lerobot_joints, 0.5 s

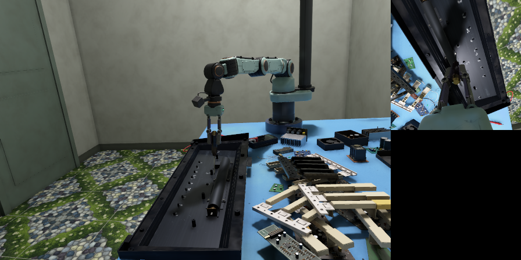R joints 24 77 5 16 23 78 142, 527 -253 139, 12 -6 -99, -15 -99 4, 14. Camera 1275 -125 391, -93 -23 -28, -21 97 -10
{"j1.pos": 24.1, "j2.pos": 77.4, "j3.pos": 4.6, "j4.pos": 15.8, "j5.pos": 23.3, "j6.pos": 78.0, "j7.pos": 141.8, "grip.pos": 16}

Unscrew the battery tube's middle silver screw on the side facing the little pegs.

{"j1.pos": 24.2, "j2.pos": 76.9, "j3.pos": 5.1, "j4.pos": 17.3, "j5.pos": 23.6, "j6.pos": 76.7, "j7.pos": 145.8, "grip.pos": 0}
